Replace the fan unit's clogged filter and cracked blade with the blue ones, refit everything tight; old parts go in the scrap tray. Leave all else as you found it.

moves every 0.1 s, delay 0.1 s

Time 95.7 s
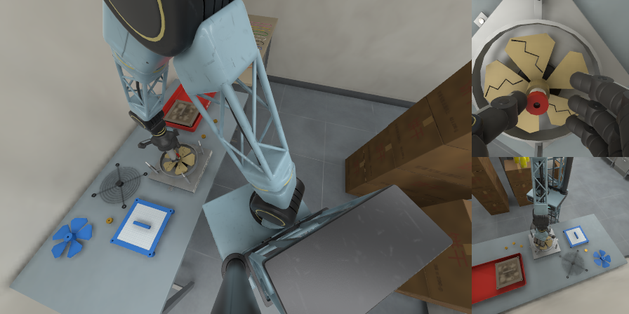C560 R425670354498600504456495589048t500460676i530531678m500532678r470532678e485511310

R510500469
R473499469t500501500
R451501471i500489499
R449502476i500488499
R466503503i500497500m500490499
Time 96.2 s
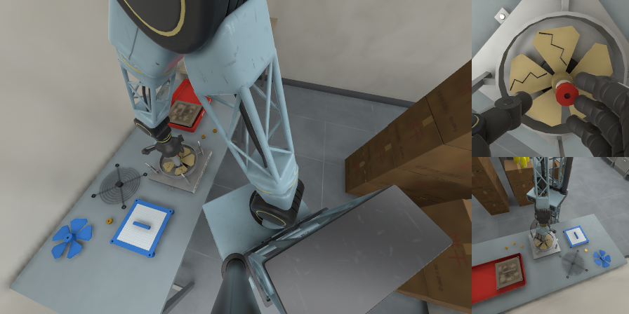C560 R425669344497600505456494590052t500466676i530534678m500541679r470533678e488508304

R487503532m500496499r500493500
R518502545i500502500r500494500
R541500532r500498500
R551499503m500501500
R544499481t500506499
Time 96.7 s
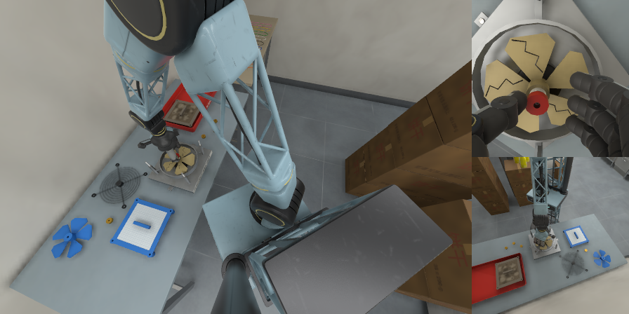C560 R425670354498600504455495589047t500461677i530532678m500531678r470532678e486511310

R509499469
R473499469t500501500
R451502471i500488498
R450502476i500488498
R466502503i500497500m500488499
